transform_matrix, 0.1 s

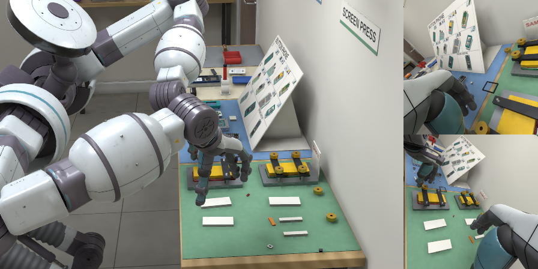R 610 -349 165, -1 0 -100, 66 75 0, 119, tips 21 -14 152, 33 130 154, 9 130 154. L 558 18 63, 2 4 -100, -55 -84 -5, 38, tips 15 -25 154, 34 -83 154, 9 -83 155. Camera 593 -1418 838, -2 89 -45, 100 1 -2
right matrix: -0.754 0.657 -0.007 0.610 0.657 0.754 0.003 -0.349 0.007 -0.002 -1.000 0.165; gripper: 0.119; thumb: 0.021 -0.014 0.152; index: 0.033 0.130 0.154; middle: 0.009 0.130 0.154
left matrix: 0.836 -0.548 0.024 0.558 -0.548 -0.835 0.045 0.018 -0.005 -0.050 -0.999 0.063; gripper: 0.038; thumb: 0.015 -0.025 0.154; index: 0.034 -0.083 0.154; middle: 0.009 -0.083 0.155

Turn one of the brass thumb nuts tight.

right matrix: -0.754 0.657 -0.007 0.610 0.657 0.754 0.003 -0.349 0.008 -0.003 -1.000 0.165; index: 0.034 0.130 0.153
left matrix: 0.837 -0.547 0.023 0.569 -0.547 -0.836 0.047 0.023 -0.007 -0.051 -0.999 0.063; gripper: 0.028; thumb: 0.018 -0.035 0.153; index: 0.033 -0.083 0.154
